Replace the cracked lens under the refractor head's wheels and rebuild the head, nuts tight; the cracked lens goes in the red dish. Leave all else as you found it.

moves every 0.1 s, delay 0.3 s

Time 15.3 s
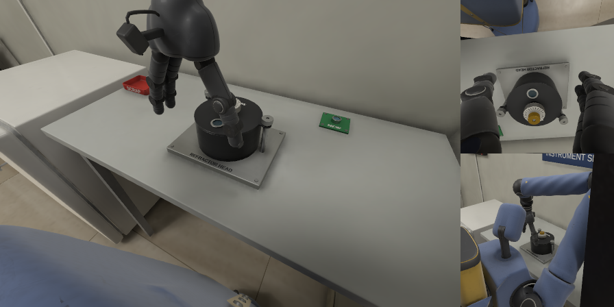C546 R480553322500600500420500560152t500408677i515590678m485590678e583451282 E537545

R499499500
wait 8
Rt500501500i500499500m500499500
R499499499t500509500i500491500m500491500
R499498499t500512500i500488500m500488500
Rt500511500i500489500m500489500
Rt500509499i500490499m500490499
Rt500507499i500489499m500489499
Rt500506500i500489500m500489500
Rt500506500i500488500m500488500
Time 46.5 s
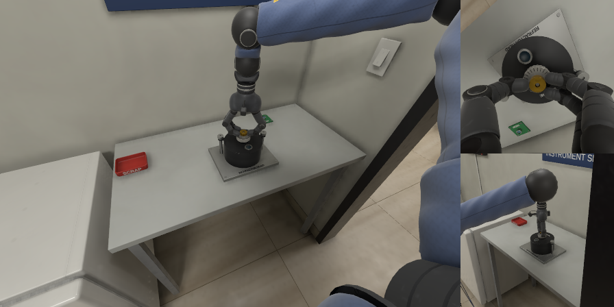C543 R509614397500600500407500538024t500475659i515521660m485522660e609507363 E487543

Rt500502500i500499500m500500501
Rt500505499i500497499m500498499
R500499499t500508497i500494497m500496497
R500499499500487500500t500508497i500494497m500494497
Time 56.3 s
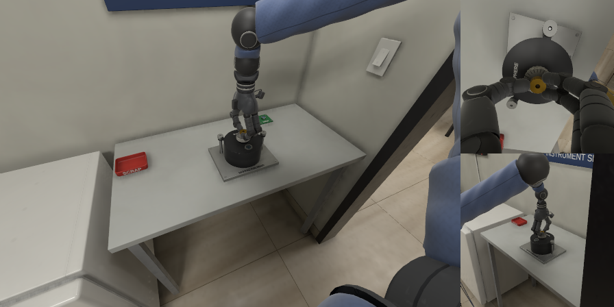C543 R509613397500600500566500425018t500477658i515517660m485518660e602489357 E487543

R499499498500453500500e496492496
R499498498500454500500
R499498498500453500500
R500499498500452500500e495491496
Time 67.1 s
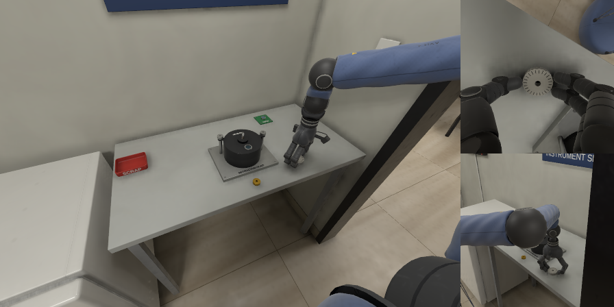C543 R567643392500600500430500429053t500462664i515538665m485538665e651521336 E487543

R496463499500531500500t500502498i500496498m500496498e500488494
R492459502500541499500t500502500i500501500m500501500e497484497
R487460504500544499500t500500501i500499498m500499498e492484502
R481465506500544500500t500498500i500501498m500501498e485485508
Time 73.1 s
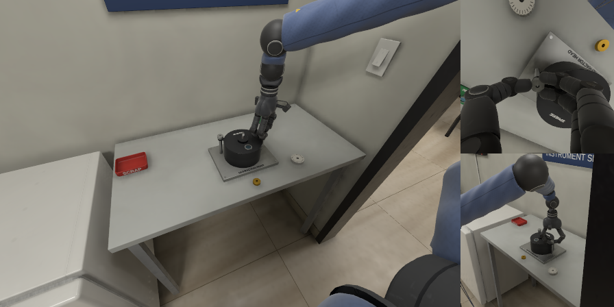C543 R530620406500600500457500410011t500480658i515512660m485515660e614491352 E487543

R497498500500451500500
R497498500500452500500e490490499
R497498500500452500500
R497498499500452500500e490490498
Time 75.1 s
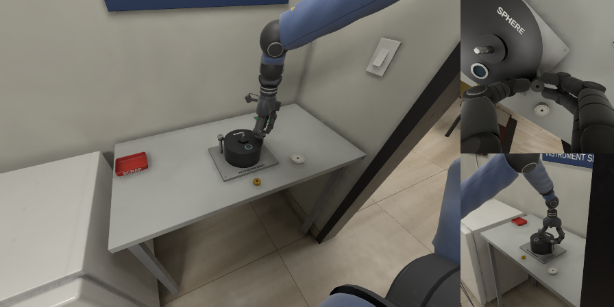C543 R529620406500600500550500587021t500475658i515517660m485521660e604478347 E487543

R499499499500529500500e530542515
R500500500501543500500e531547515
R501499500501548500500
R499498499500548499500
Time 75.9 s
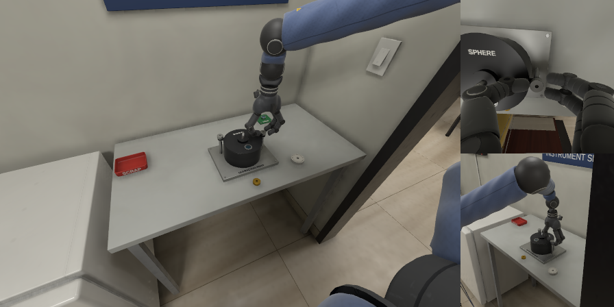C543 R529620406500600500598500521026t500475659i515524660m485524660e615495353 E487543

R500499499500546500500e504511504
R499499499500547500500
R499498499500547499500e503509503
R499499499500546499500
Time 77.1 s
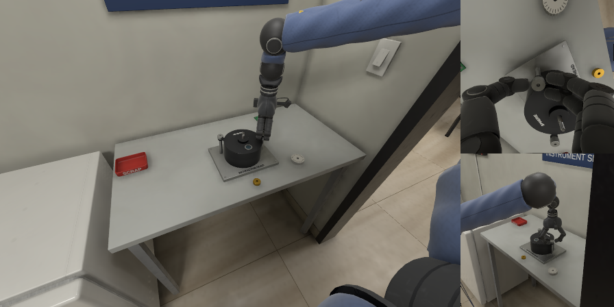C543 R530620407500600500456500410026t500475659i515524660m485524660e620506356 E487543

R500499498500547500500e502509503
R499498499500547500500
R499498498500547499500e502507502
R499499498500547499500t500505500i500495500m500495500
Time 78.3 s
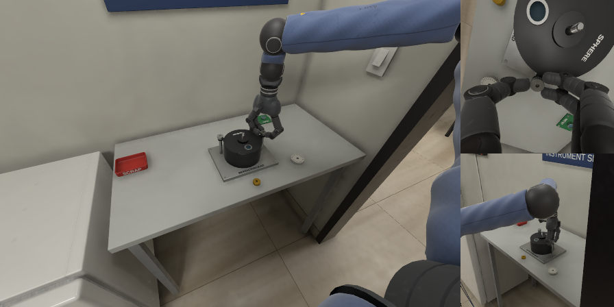C543 R530621406500600500437500578018t500476659i515516660m485516660e623514357 E487543

R500498499500497500500t500504499i500499500m500498499
R500498499500481500500t500507497i500498498m500495497
R500498499500463500500t500510496i500496496m500493496e499497499
R500498499500455500500i500494496
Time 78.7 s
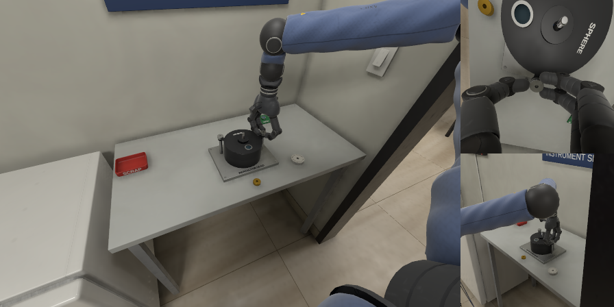C543 R530621406500600500439500580016t500476659i515513661m485515661e623514357 E487543

R499498499500453500500t500509496m500493497
R499498500499453500500i500493496e497495500
R499498500499453500500
R499498500500453500500e497494499
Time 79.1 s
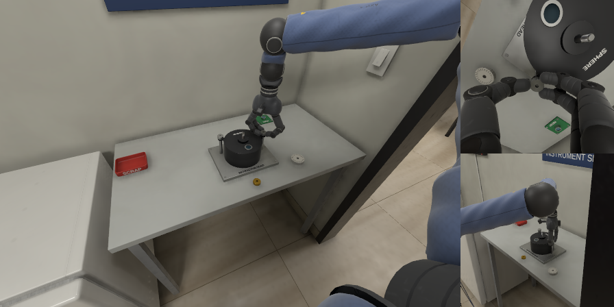C543 R530620406500600500407500538013t500478659i515513660m485514660e623512357 E487543

R499498500500453500500
R499498500500453500500e497494499
R499498501500453500500
R499497501500453500500
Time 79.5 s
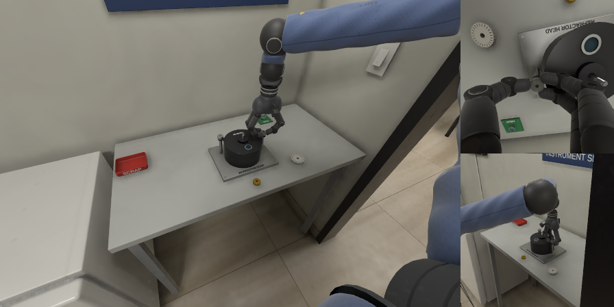C543 R530620406500600500409500459012t500478659i515513660m485513660e622509356 E487543

R499498500500454500500e497494499
R499498500500453500500
R498497500500453500500e496493499
R498498500500454500500
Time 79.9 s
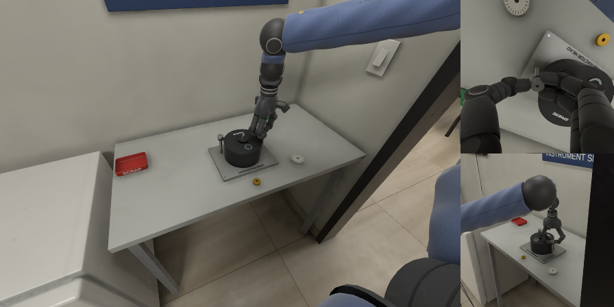C543 R530620406500600500450500413012t500479658i515514660m485513660e621506356 E487543

R498498500500453500500e496493499
R498498500500453500500
R498498500500453500500
R498497500500453500500e495492499
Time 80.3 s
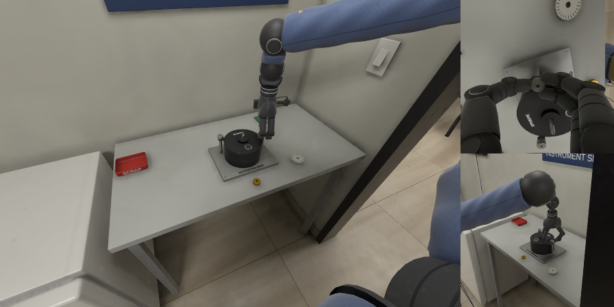C543 R530620406500600500519500402012t500479658i515514660m485514660e619502355 E487543

R498498500500453500500
R498498500500453500500
R498497500500453500500e495492498
R498498499500453500500
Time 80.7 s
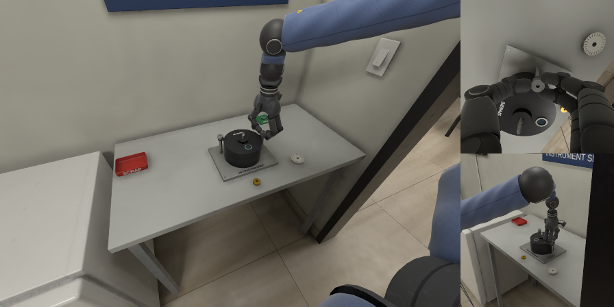C543 R530621406500600500584500446012t500479658i515514660m485514660e618499354 E487543

R498498499500453500500
R499497499500453500500e494491498
R499497499500453500500
R499498499500454500500t500503498i500496498m500496498
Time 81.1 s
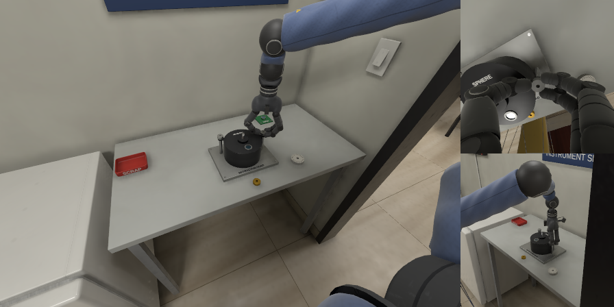C543 R530620406500600500599500514012t500479658i515514660m485514660e616495353 E487543

R499498500499453500500t500501500i500499500m500499500e494492498
R499497500500460500500t500499500i500502500m500501500
R498497499500479500500t500498500i500503500m500503500
R499498499500494500500t500497499i500504500m500504500
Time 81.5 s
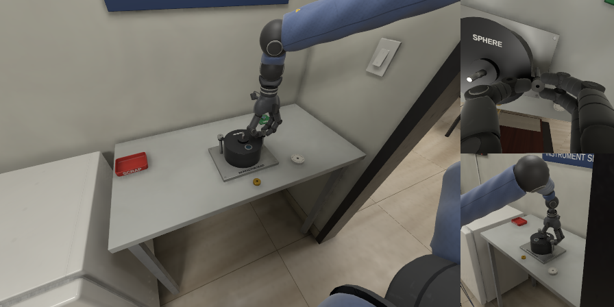C543 R530620406500600500566500576013t500478659i515514660m485514660e613490351 E487543

Rt500494500i500508500m500509500
R499499499t500496500m500509499
Rt500499500m500506499
Rt500502500m500501500
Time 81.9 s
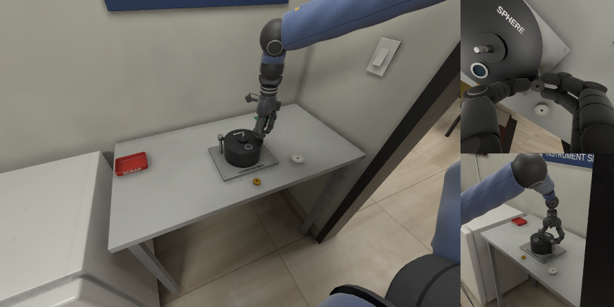C543 R530620406500600500550500587020t500475659i515517660m485518661e613489351 E487543

R499499499500513500500m500499500e508516506
R499499499500532500500e513524508
R500499499500543500500t500501500
R499498499500546499500
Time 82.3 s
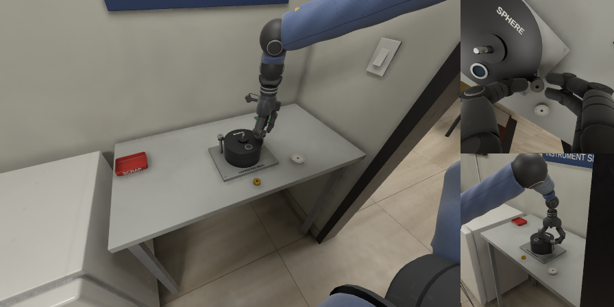C543 R530620406500600500552500585028t500474659i515524660m485525660e614491352 E487543

R498498499501547499500
R499499499501547500500e504511503
R499499499501547500500
R499498499500547500500
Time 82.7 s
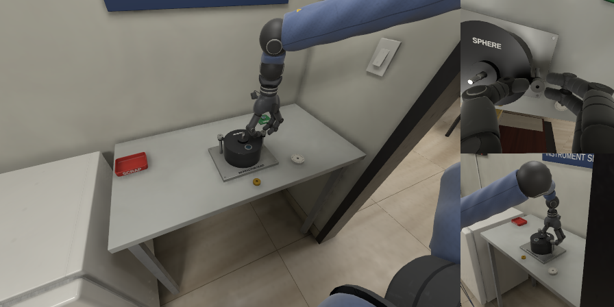C543 R529620406500600500593500537026t500475659i515524660m485524660e617498354 E487543

R499499499500547500500e503511504
R500499499500546500500
R500498499501545500500e500501500
R500499499501546499500
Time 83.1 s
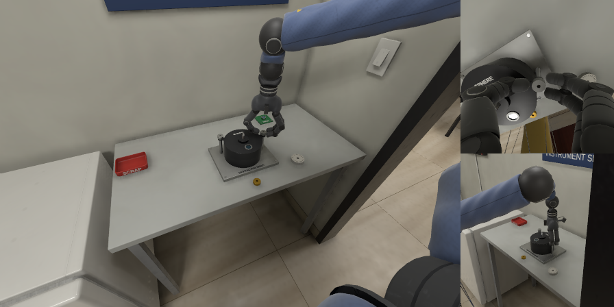C543 R529620406500600500594500467026t500475659i515524660m485524660e619502355 E487543

R499498499500546499500e501505502
R499499499500547500500
R500499499501547500500e504509502
R500499499501547500500
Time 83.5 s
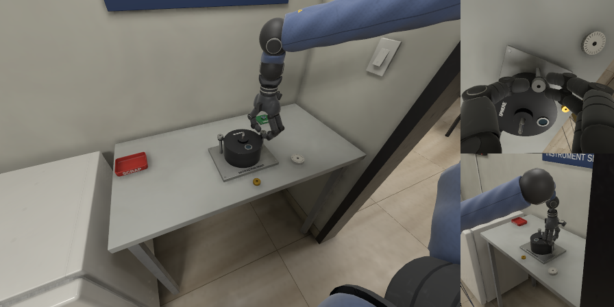C543 R530620407500600500543500410026t500475659i515524660m485524660e619503355 E487543

R500498498500547500500e502509503
R499499498500547500500
R499499499500546500500e502509503
R500499499500546500500
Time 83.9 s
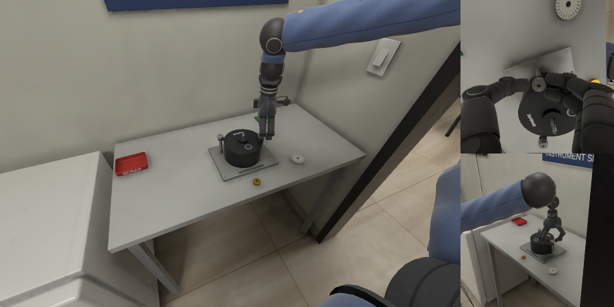C543 R530620407500600500473500404026t500475659i515524660m485524660e621506356 E487543

R500498499501547500500e502509502
R500499498501547499500
R499498498500547500500e502508502
R499498498500547500500
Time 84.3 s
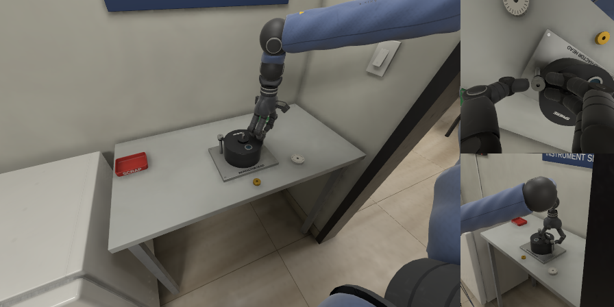C543 R530620407500600500422500438026t500475659i515524660m485524660e622510356 E487543

R499499498500547500500t500505500i500495500m500495500e502508502
R499499498500547500500
R499498498500547500500i500495500m500495500e502508502
R499499498501547499500t500498500i500495500m500495500
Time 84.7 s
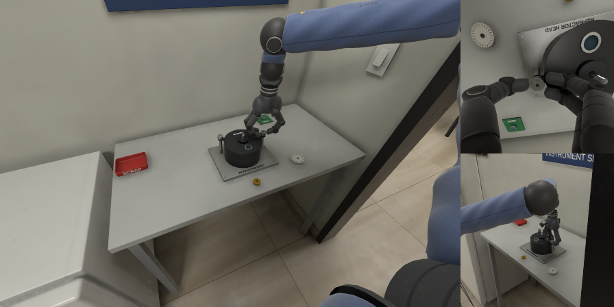C543 R530620406500600500401500513025t500476659i515523660m485523660e623512357 E487543

R498498499501545499500i500495500m500495500e501507502
R498498499500529500500i500495500m500495500
Ri500495500m500495500
Ri500495500m500500499
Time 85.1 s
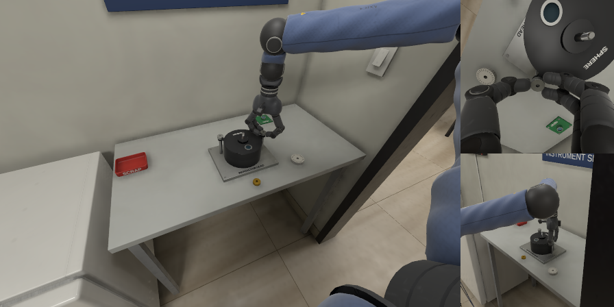C543 R530621406500600500427500569018t500477659i515517660m485518660e623515358 E487543

Rt500505498i500498498m500498498
R499499498500498500500t500508497i500496497m500496497
R500499498500482500500t500511496i500494496m500493497
R500498499500464500500t500506497i500496497m500495498e500496499
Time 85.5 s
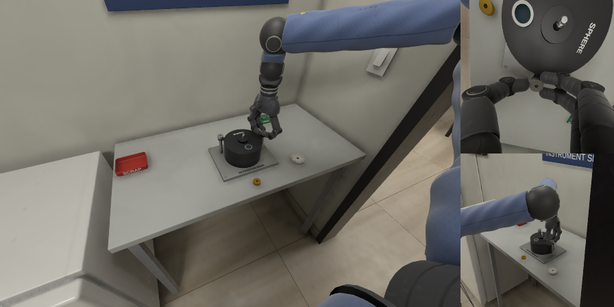C543 R530620406500600500440500580016t500475659i515514661m485515660e624515358 E487543

R499498499500455500500t500506497i500495497
R499498500500453500500t500506497i500494497m500494498e499496499
R499498500500453500500t500508496i500493497m500494497
R499498500500453500500e499494498
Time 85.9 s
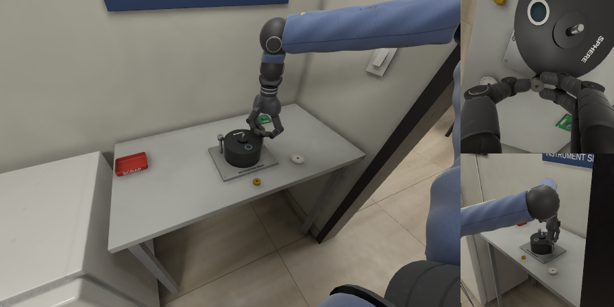C543 R530621406500600500416500554013t500478659i515514660m485514660e623514357 E487543

R500498500500453500500
R499498500500453500500e500494498
R499498501499453500500
R499498501499452500500
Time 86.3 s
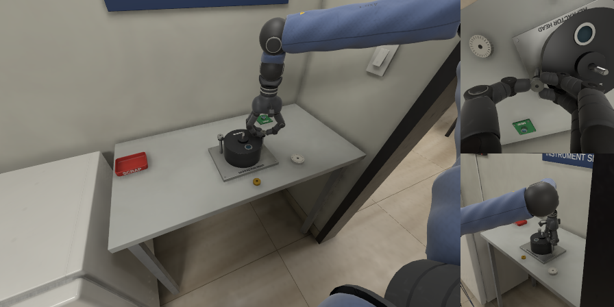C543 R530620406500600500403500476013t500479658i515514660m485514659e622511357 E487543

R499498501500453500500e497494499
R499498501500454500500
R498498501500453500500e497493499
R498498501500453500500
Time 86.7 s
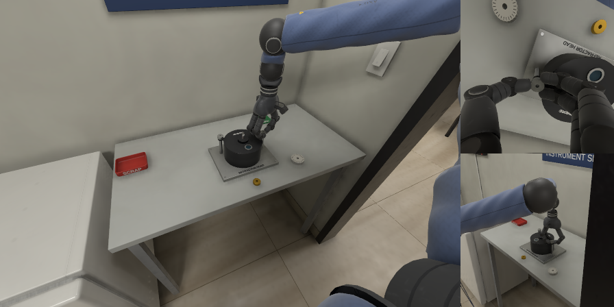C543 R530620406500600500436500424012t500479658i515514660m485514659e621508356 E487543

R498498500500453500500
R498498500500453500500e497493498
R498498500500453500500
R498498500500453500500
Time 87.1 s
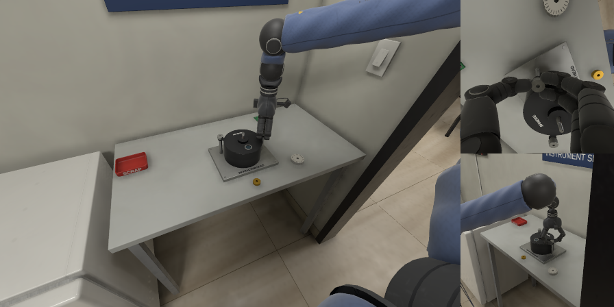C543 R530621407500600500501500400012t500480658i515515660m485515659e620505356 E487543

R498498500499453500500e497493499
R498498500499453500500
R498498500500453500500e496492498
R498498499500453501500
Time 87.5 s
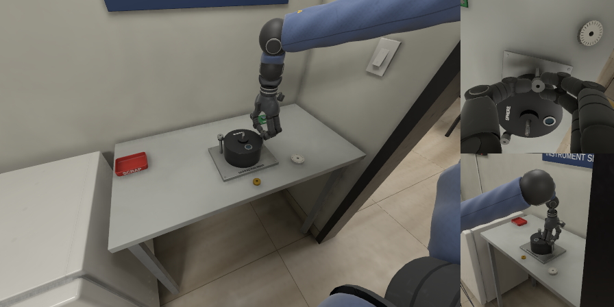C543 R530620406500600500573500432012t500480658i515514660m485515660e618501355 E487543

R498497499500453500500
R499498500500453500500e495491498
R498498500500453500500
R498497499500453500500
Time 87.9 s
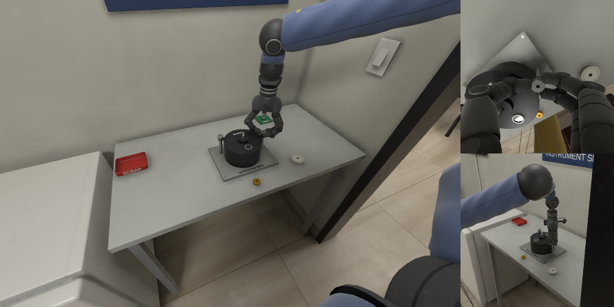C543 R530620406500600500599500487012t500480658i515514660m485515660e617498354 E487543

R499498500499453500500t500503499i500496498m500496499e495493499
R499498500499453500500t500500499i500499500m500499500
R499497499500460500500t500499500i500502500m500502500
R499498499500479500500t500498500i500503500m500503500
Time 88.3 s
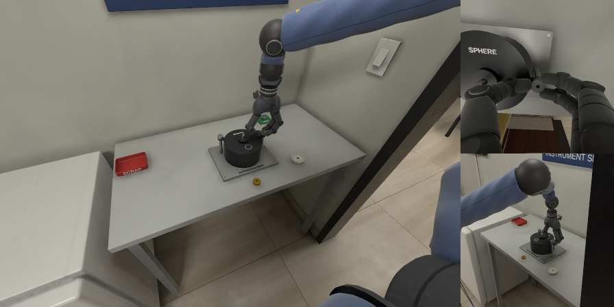C543 R530620406500600500583500555012t500479658i515514660m485515660e615493352 E487543

R499498499500494500500t500497500i500504500m500504500
Rt500495500i500508500m500507500
R499498499m500507500
Rt500499500m500504500
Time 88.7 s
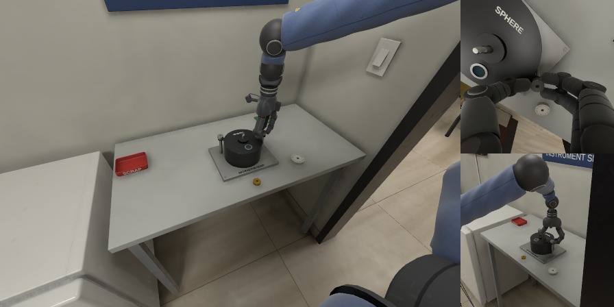C543 R530620406500600500550500587018t500476659i515517660m485518660e614492352 E487543

R499499499500502500500t500501500
R499499499500516500500t500502500e509517505
R499499499500535500500
R500499499500545500500
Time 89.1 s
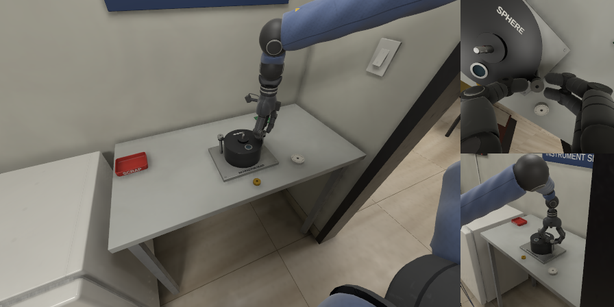C543 R530620406500600500551500586027t500473658i515524660m485523660e614492352 E487543

R499498499501547500500
R498499498501547500500
R499499499500547499500e502509504
R499499500500546499500
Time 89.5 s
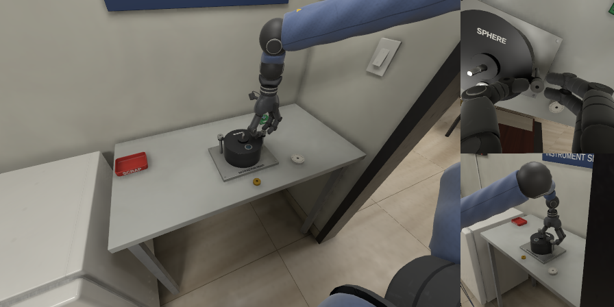C543 R530620406500600500587500549026t500475658i515524660m485523660e618499354 E487543

R499498499501546500500e503508502
R500498499501546500500e502502500
R500498499500545500500
R499499499500546500500e502507502
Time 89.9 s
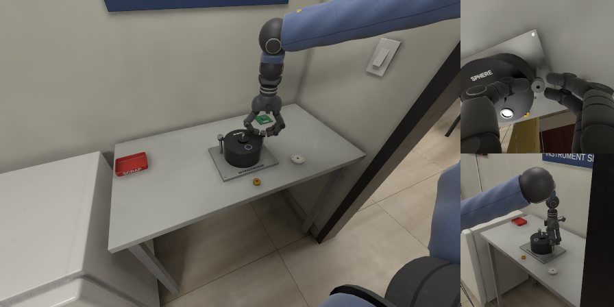C543 R530620406500600500596500472026t500475658i515524660m485523660e619502355 E487543

R499500499501547500500
R499498499501546499500
R500498499500546500500e502508503
R500499499500547500500
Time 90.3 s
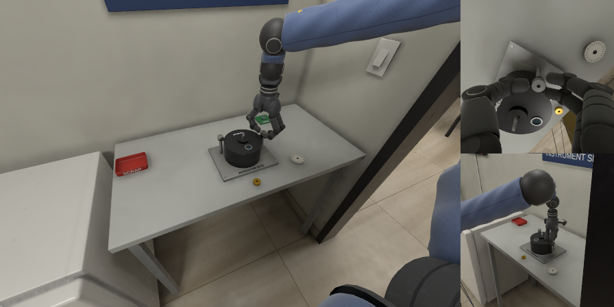C543 R530620407500600500562500422026t500475658i515524660m485523660e620504355 E487543

R499498498500547500500
R499499498500547500500e503509502
R500499499501547499500
R500498499501547499500
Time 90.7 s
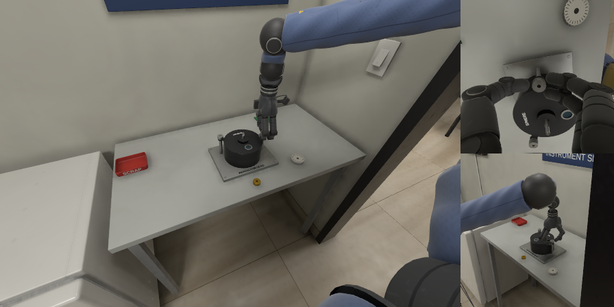C543 R530620407500600500496500400026t500475658i515524660m485523660e621508356 E487543

R500498498500547500500e503510502
R500499498500547500500
R499499499501547500500e503507501
R499499499501547500500
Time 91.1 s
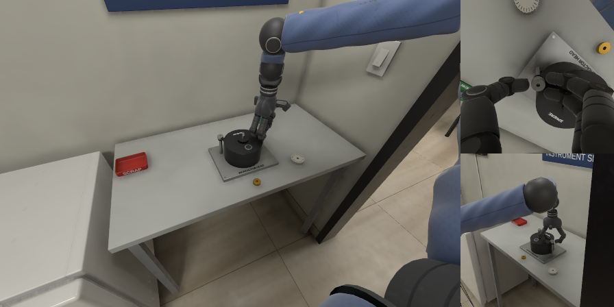C543 R530620407500600500432500427026t500475658i515524660m485523660e622511357 E487543

R499498498500547500500e501507502
R499498498500547500500t500505500i500494500m500495500
R499499498500546500500
R499499498500546500500m500495500e501505501
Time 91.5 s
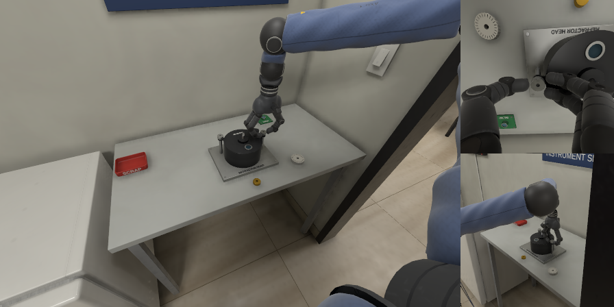C543 R530620406500600500400500490026t500475658i515524660m485523660e623513357 E487543

R499498498501546500500t500498500i500494500m500495500e496490498
R498498498501542499500i500494500m500495500e497490498
R498498498500526500500m500495500
Ri500500499m500495500
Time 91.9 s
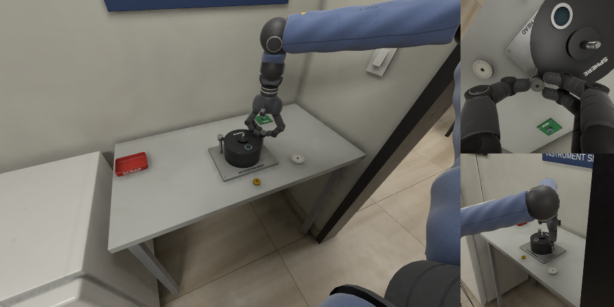C543 R530620406500600500424500564018t500478659i515518661m485518660e623513357 E487543

Rt500504499i500498499m500498499
Rt500507498i500497498m500497498
R500498499500497500500t500508497i500495498m500496497
R500498499500480500500t500506497
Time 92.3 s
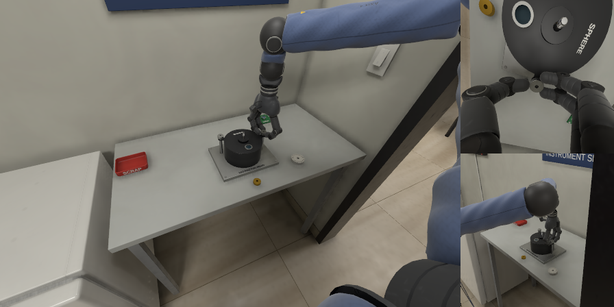C543 R530620406500600500440500580016t500476659i515514660m485514661e623512357 E487543

R499498499500462500500t500507497i500493497m500494497e499495499
R499498500500454500500t500508497m500493497
R500498500500453500500i500492497e498494499
R500498500500453500500t500509496m500493497
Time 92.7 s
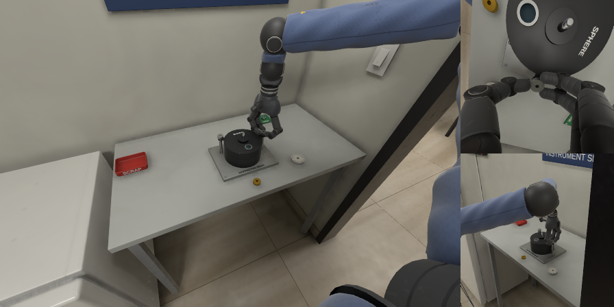C543 R530620406500600500419500559013t500478658i515514660m485514660e623511356 E487543

R500498500500453500500
R500498501500453500500i500493496e498495499
R499498501500453500500
R499498501500453500500e497493498
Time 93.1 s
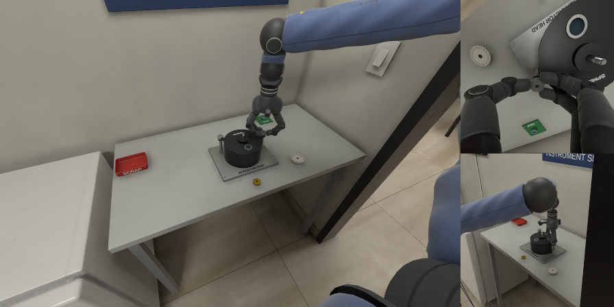C543 R530620406500600500400500492012t500479659i515513660m485514660e622509356 E487543

R499498501500453500500
R499498501500453500500e497494499
R499498501499453500500
R498498500499453500500e495493500
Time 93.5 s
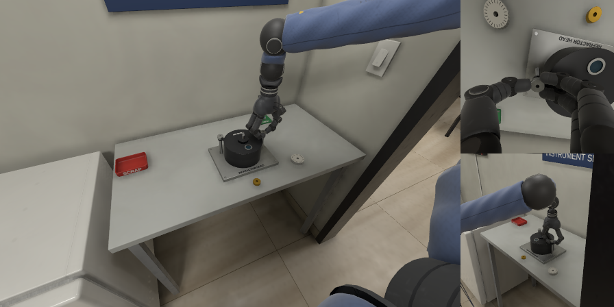C543 R530620406500600500424500435012t500479659i515514660m485514660e621505355 E487543

R498498500500453500500
R498498500500453500500e495493499
R498498500500453500500
R498498500500453500500e495493499
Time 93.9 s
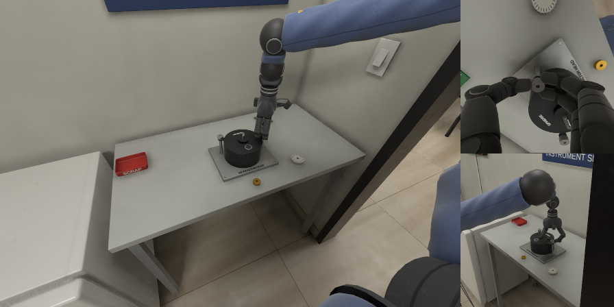C543 R530620406500600499485499401012t500480658i515514660m485515660e619502355 E487543

R498498500500453500500
R498498500500453500500e495493499
R498498500500453500500
R498498499500452500500e496492498
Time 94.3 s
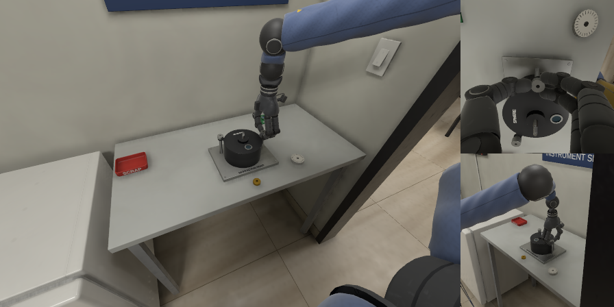C543 R530620406500600500553500416012t500480658i515514660m485515661e617498354 E487543

R499498499499453500500
R499498499499453500500e496492498
R499498499500453500500
R499498499500454500500e496492497
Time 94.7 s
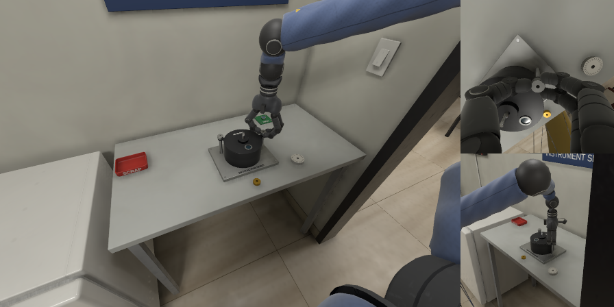C543 R530620406500600500596500472012t500480658i515514660m485515661e615494353 E487543

R499498499500453500500
R499497499500453500500e495491497
R500496499499453500500
R500495499499462500500
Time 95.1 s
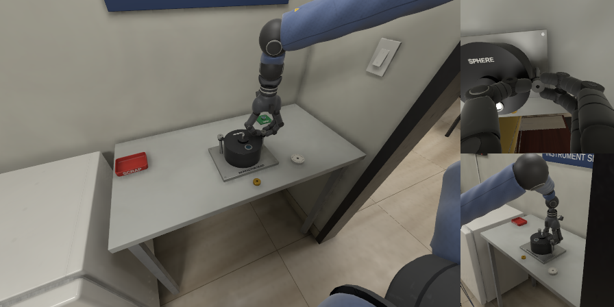C543 R530620406500600500587500550012t500480658i515513660m485515661e613489351 E487543

R499497499500481500500
hold
Rt500506497
Rt500505497i500494497m500494497
